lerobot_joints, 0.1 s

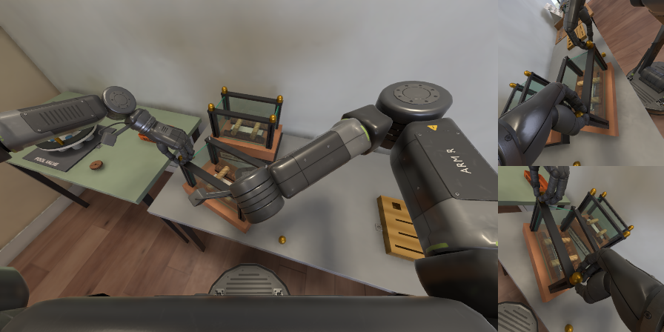R joints 93 14 -102 133 51 -96 115, 309 14 214, 1 0 -100, 100 10 1, 11, tips 11 35 122, 22 66 125, 4 55 125, -13 56 121, -28 59 109. L joints 97 56 -107 92 129 -63 -72, 441 230 215, 0 0 -100, 7 100 0, 7, tips 18 -38 122, 21 -55 122, 4 -65 126, -12 -59 122, -28 -62 109. Torso joints 370. Base. Head 0 51. Camera 68 1 656, 62 0 -78, 0 -100 0
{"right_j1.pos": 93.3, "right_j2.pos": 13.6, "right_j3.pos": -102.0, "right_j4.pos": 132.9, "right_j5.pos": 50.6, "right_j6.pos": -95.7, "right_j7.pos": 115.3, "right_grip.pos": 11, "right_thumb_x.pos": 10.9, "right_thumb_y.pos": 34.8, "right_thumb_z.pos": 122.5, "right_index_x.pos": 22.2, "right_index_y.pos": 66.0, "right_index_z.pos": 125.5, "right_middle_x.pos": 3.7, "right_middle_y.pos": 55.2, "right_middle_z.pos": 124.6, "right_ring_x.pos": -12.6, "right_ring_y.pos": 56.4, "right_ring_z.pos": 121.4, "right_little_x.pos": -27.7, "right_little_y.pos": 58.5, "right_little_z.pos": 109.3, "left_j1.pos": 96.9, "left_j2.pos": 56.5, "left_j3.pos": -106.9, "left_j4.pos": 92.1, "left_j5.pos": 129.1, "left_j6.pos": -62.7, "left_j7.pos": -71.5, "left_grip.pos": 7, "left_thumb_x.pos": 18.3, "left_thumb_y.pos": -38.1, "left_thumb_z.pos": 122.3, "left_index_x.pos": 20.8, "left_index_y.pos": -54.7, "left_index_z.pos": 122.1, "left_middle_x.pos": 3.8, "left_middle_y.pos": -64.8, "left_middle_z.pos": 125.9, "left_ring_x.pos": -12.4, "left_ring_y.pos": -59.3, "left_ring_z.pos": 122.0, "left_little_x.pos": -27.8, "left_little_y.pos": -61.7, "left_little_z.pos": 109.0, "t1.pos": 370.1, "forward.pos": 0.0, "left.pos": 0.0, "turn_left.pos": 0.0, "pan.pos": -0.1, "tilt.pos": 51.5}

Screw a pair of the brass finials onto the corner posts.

{"right_j1.pos": 93.5, "right_j2.pos": 13.5, "right_j3.pos": -101.5, "right_j4.pos": 133.0, "right_j5.pos": 51.2, "right_j6.pos": -95.8, "right_j7.pos": 115.3, "right_grip.pos": 0, "right_thumb_x.pos": 24.0, "right_thumb_y.pos": 59.2, "right_thumb_z.pos": 112.5, "right_index_x.pos": 20.4, "right_index_y.pos": 48.0, "right_index_z.pos": 119.6, "right_middle_x.pos": 4.3, "right_middle_y.pos": 48.7, "right_middle_z.pos": 121.4, "right_ring_x.pos": -12.6, "right_ring_y.pos": 56.3, "right_ring_z.pos": 121.4, "right_little_x.pos": -27.7, "right_little_y.pos": 58.5, "right_little_z.pos": 109.3, "left_j1.pos": 96.1, "left_j2.pos": 51.7, "left_j3.pos": -105.8, "left_j4.pos": 85.5, "left_j5.pos": 132.4, "left_j6.pos": -72.8, "left_j7.pos": -85.0, "left_grip.pos": 0, "left_thumb_x.pos": 11.3, "left_thumb_y.pos": -59.1, "left_thumb_z.pos": 113.3, "left_index_x.pos": 20.4, "left_index_y.pos": -50.4, "left_index_z.pos": 120.4, "left_middle_x.pos": 4.7, "left_middle_y.pos": -48.8, "left_middle_z.pos": 118.9, "left_ring_x.pos": -12.4, "left_ring_y.pos": -57.3, "left_ring_z.pos": 122.0, "left_little_x.pos": -27.8, "left_little_y.pos": -58.7, "left_little_z.pos": 109.0, "t1.pos": 368.8, "forward.pos": 0.0, "left.pos": -0.1, "turn_left.pos": 0.0, "pan.pos": 0.0, "tilt.pos": 51.4}
